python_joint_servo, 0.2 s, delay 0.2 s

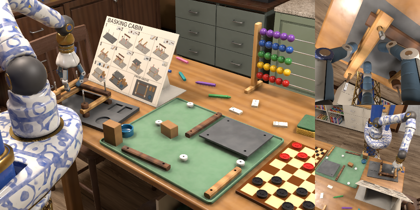R joints -61 54 -53 106 60 53 79, 486 185 86, 0 6 -100, -21 -98 -6, 44, tips 0 -30 147, 26 15 146, -26 15 147. Torso joints 532. Base. Camera -786 -801 840, 79 37 -48, 41 -91 -4
arm.servo_j([-1.057, 0.943, -0.933, 1.841, 1.053, 0.919, 1.374])
arm.gripper.move(0.044)
arm.move_thumb(0.000, -0.030, 0.147)
arm.move_index(0.026, 0.015, 0.146)
arm.move_middle(-0.026, 0.015, 0.147)
torso.move(0.532)
base.move(0.000, 0.000, 0.000)

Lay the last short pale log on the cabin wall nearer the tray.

arm.servo_j([-1.106, 0.844, -1.022, 1.851, 0.939, 0.992, 1.433])
arm.gripper.move(0.031)
arm.move_thumb(0.000, -0.023, 0.145)
arm.move_index(0.019, 0.011, 0.144)
arm.move_middle(-0.018, 0.011, 0.144)
